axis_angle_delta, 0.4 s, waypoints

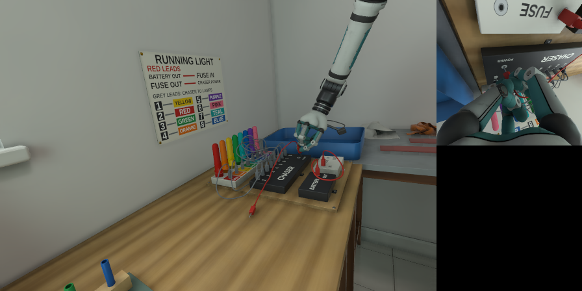R 528 -308 72, 41 34 -85, 64 56 53, 23, tips 0 31 91, 11 -1 143, 10 -6 122, 7 -15 110, -11 -1 143. Base. Camera 308 489 319, 59 -77 -24, -80 -58 -13

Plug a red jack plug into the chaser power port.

position: 0.0 0.2 0.0; gripper: 2.4; thumb: 0.0 -0.3 0.9; index: -1.3 0.1 -0.8; middle: -0.3 -0.3 -0.5; ring: 0.6 -0.2 -1.1; little: 1.3 0.0 -0.8
base: 0.0 0.0 0.0
